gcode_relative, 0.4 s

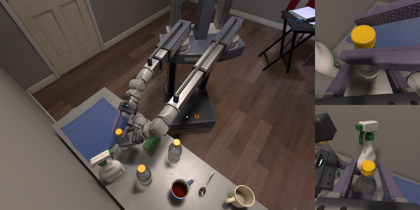R 698 -551 213, 86 -39 -33, -41 -91 0, 47. L 694 -549 136, -15 -75 -65, -98 19 0, 60. Camera 1027 -389 868, -58 3 -81, 8 100 -2

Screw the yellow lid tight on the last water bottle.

T1 G91 G1 X1.3 Y1.9 Z-0.4 A-0.2 B0.0 C15.5 S46.5
T2 G91 G1 X0.1 Y0.1 Z0.0 A0.0 B0.0 C0.0 S50.6
